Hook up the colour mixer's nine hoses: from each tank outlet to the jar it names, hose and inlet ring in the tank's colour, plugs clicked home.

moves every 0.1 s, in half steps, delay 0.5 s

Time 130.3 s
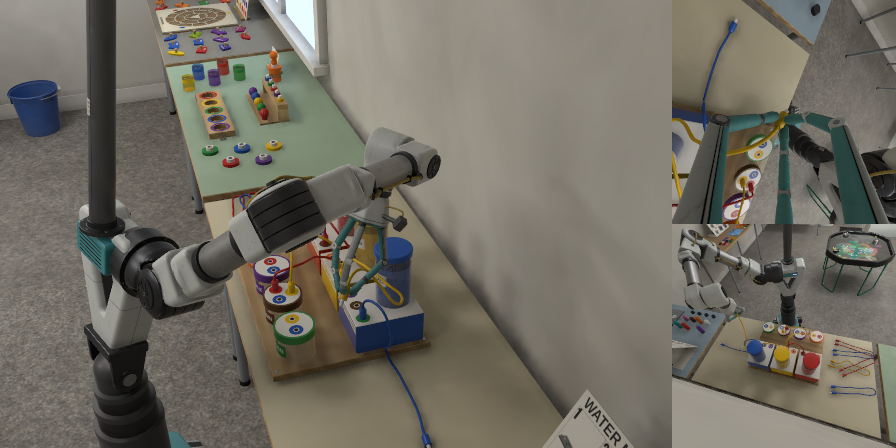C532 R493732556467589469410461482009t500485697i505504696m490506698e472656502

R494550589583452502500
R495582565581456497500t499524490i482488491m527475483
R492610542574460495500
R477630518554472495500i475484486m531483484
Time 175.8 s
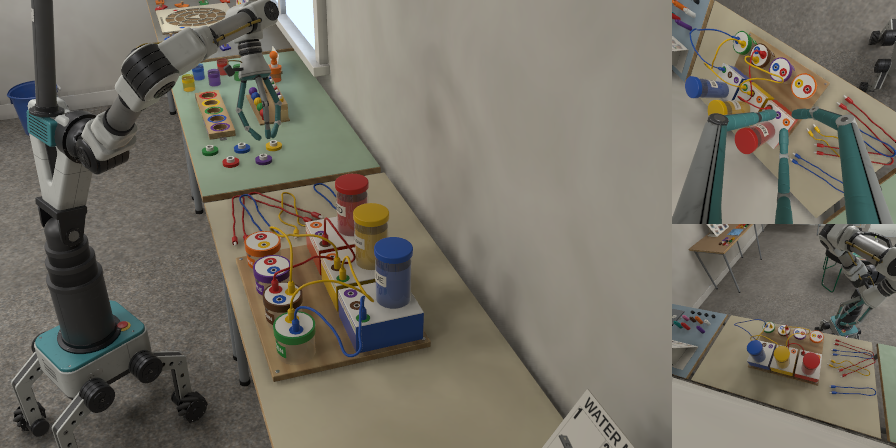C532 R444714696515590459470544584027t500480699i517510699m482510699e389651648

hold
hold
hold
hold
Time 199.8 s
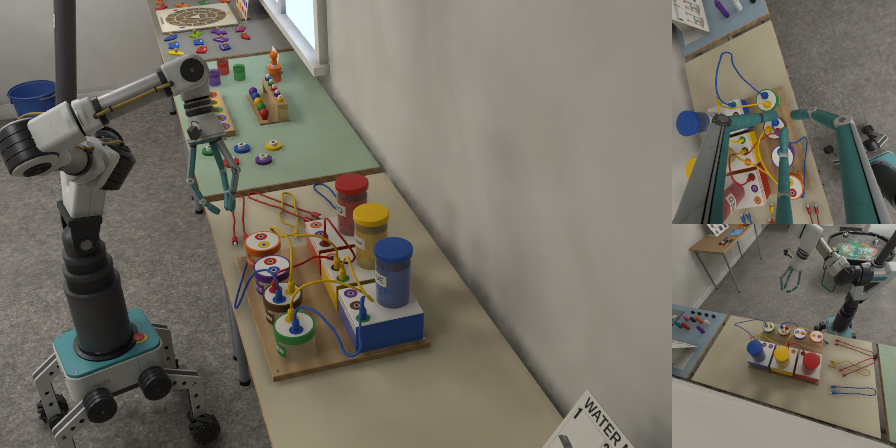C532 R429713604520591463419537545020t500484700i514508700m485508700e337667590

R479524554477416538500
R482526555477416538500
R483528559477416538500
R483528559478416540500e542496502
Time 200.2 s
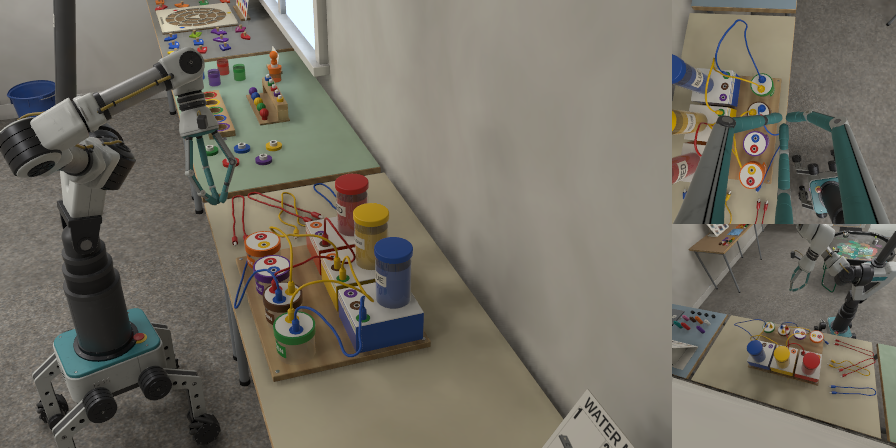C532 R424714613521590461403524504002t500493698i506504697m493504697e339667590

R485532563478416540500e538480512
R486532564478416540500e546480516
R486534566478416540500e560486514
R491536567476416540500e554472525
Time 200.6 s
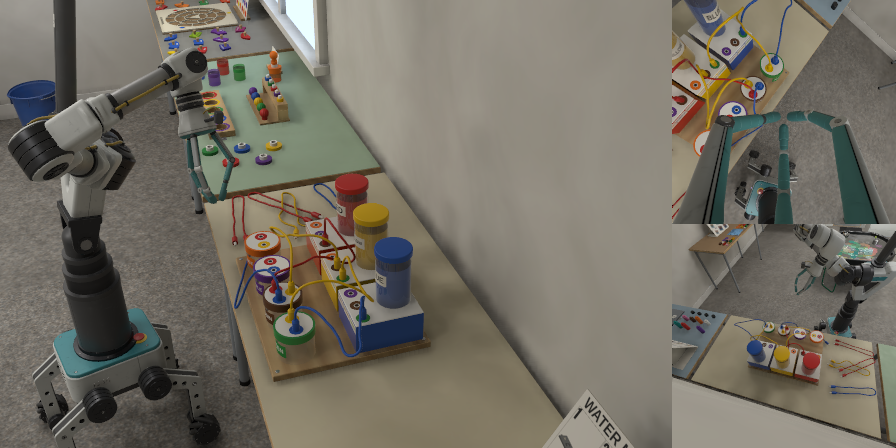C532 R421719622521589459411500454012t500487700i510506699m489506699e345668588

R494540568476418542500e560466534
R492540570476418542500e570470538
R495542571476418542500e584480536
R497544571476418542500e592484539
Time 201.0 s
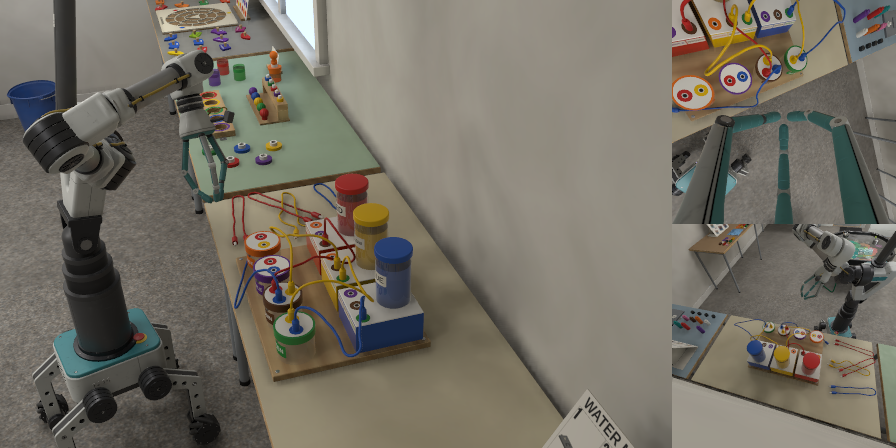C532 R419724633522587457447473420012t500487700i510506699m489506699e352665591

R500546572477420544500e592480550
R501546571477420544500
R504548572477420544500e598490563
R506548571477420544500e599496567
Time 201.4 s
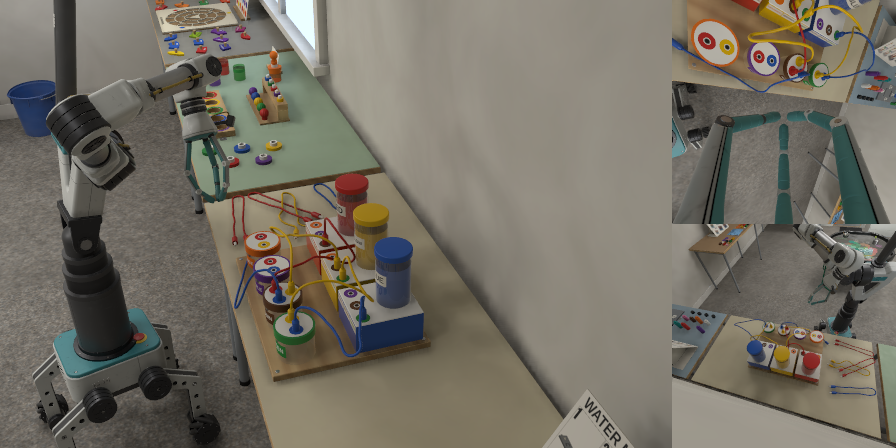C532 R418731644522586454500453412012t500487700i510506699m489506699e363659597

R506550571477420544500e596496575
R508550570476420547500
R509550568476420547500e590508581
R511552567476420547500e599528576
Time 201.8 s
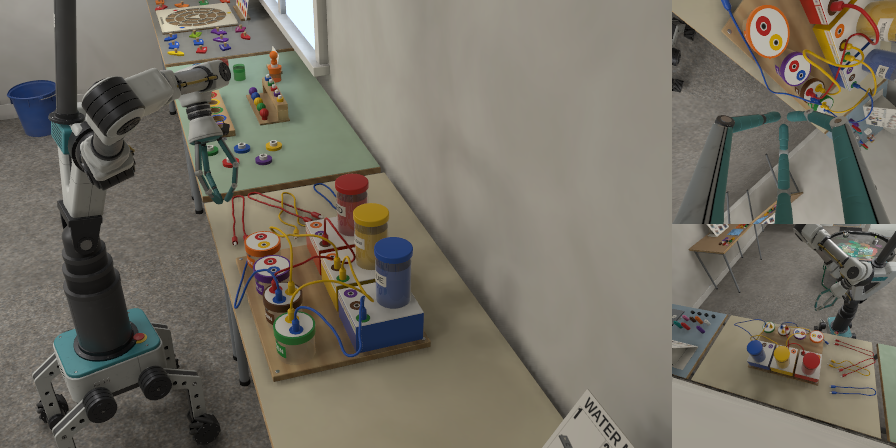C532 R419739656522585452552448432012t500487700i510506699m489506699e379654607

R514554566476420547500e594536575
R514556564476420547500e591542577
R516560565476422547500e594560575
R517566567475422549500e593570578
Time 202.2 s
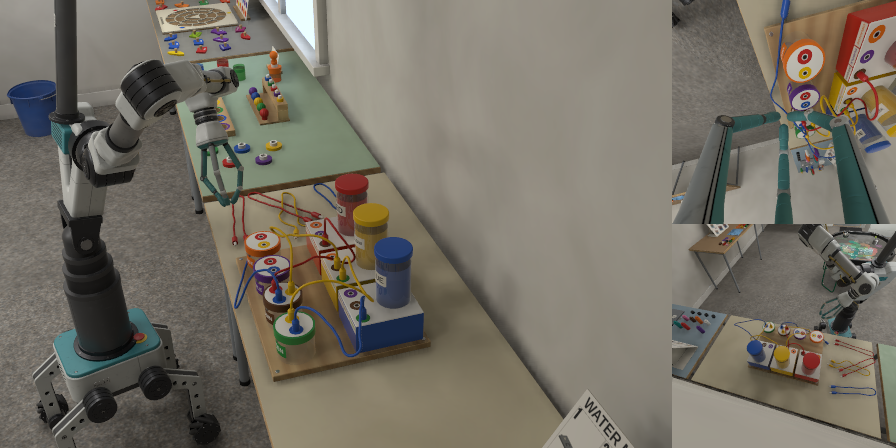C532 R420748668523584450588460473012t500487700i510506699m489506699e395651622

R521580571475422549500e596586584
R524592574476426547500e593600587
R525600570481438538500e582606583
R523604560486454530500e563592578
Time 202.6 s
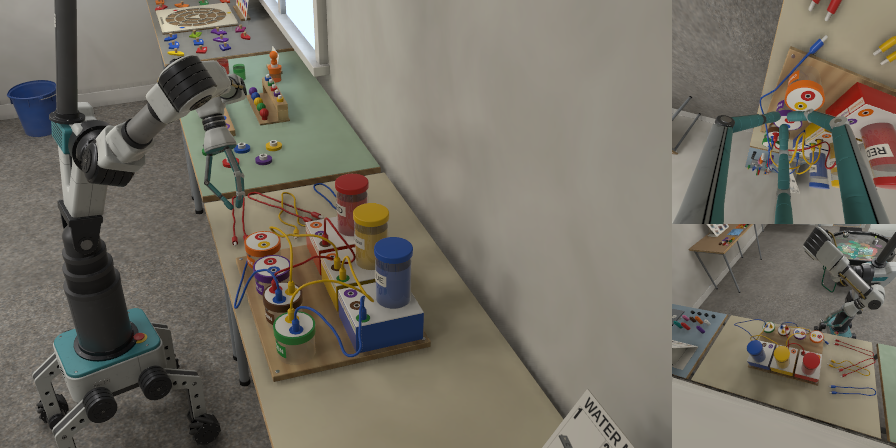C532 R423758679523582448597487522012t500487700i511506699m489506699e411655637

R518594542492472516500e541566563
R510580528e527548549
R504560516e520538526
R501542508e512526514
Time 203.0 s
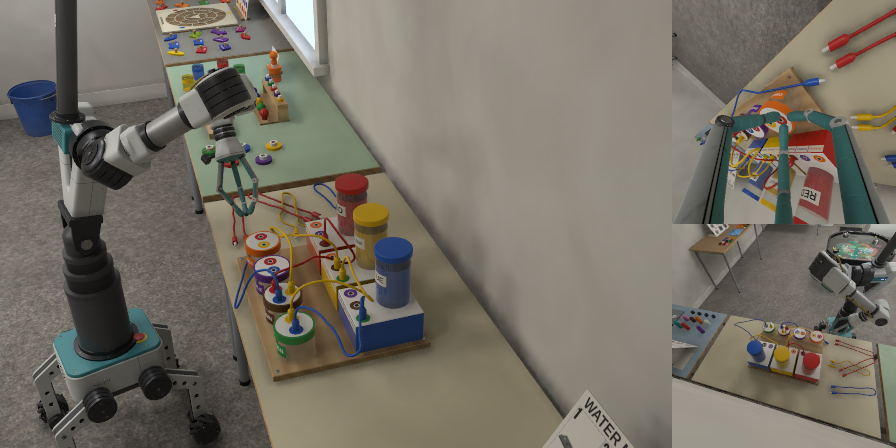C532 R427772691524581446576519562012t500487700i511506699m489506699e427668653

R499524503
R498512501
hold
hold
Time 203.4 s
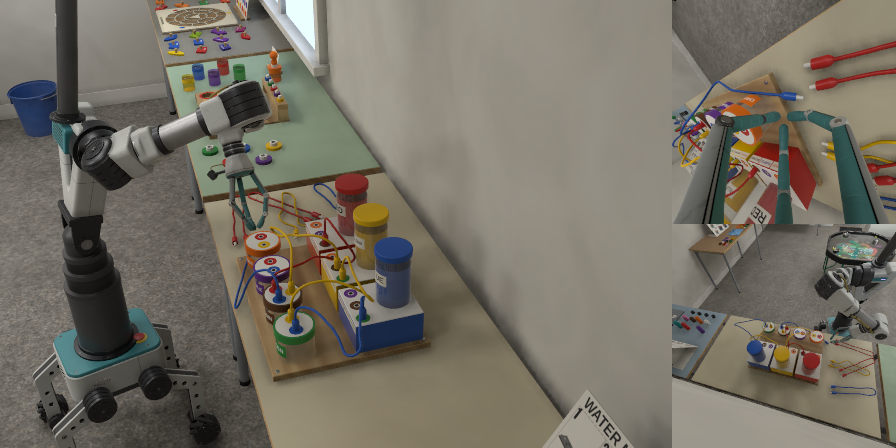C532 R431788698524580445563530572012t500487700i511506699m489506699e436681666

hold
hold
hold
R497498499
